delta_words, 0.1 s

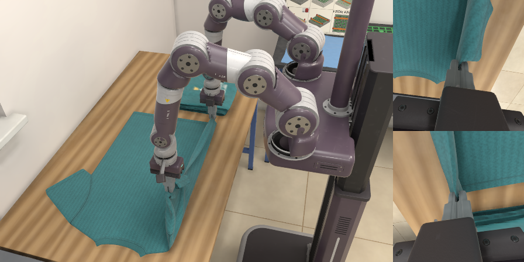R 25 1026 1315, 0 100 0, -96 0 29, 4. L -126 936 833, 0 100 0, 96 0 -29, 3. Base. Camera 1090, -3 65 76, 100 4 0

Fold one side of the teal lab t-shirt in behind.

R left 8 away 2 tipaway 0 L left 17 away 5 tipaway 0 open 1 B500500500
